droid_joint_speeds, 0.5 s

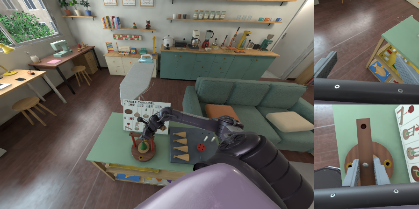R joints 22 51 -40 102 -53 -25 -121, 503 -165 220, 35 36 -87, 71 -71 0, 25. L joints -1 113 -111 141 74 1 -112, 240 398 347, 83 -2 -56, 7 -99 13, 110. Torso joints 916. Base. Head -34 43. Camera 137 -30 873, 60 -42 -69, -56 -83 1

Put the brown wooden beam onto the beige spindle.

[-0.02, -0.02, -0.03, -0.05, 0.06, 0.01, -0.06, 1.00, 0.00, 0.00, 0.00, 0.00, -0.01, 0.00, 0.00, 0.00, 0.000, 0.000, 0.000, 0.000, 0.00, 0.00]
